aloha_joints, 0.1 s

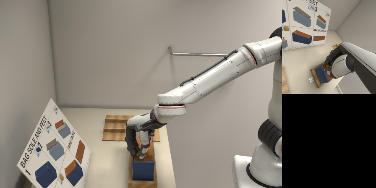R joints -25 3 116 -61 64 77, 565 103 141, 0 0 -100, 71 -71 0, 11, tips 21 51 176, 34 82 178, 9 85 178, -14 57 92, -30 55 83. Torso joints 435. Base. Camera 431 1059 862, 12 -89 -45, -99 -16 4
[-0.432, 0.058, 2.031, -1.068, 1.123, 1.338, 0.08, 0.021, 0.051, 0.176, 0.034, 0.082, 0.178, 0.009, 0.085, 0.178, -0.014, 0.057, 0.092, -0.030, 0.055, 0.083, 0.435, 0.000, 0.000, 0.000]

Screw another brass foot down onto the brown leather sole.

[-0.386, -0.021, 2.126, -1.010, 0.887, 1.190, 0.10, 0.021, 0.048, 0.177, 0.034, 0.078, 0.178, 0.009, 0.086, 0.178, -0.014, 0.057, 0.094, -0.030, 0.055, 0.085, 0.435, 0.000, 0.000, 0.000]
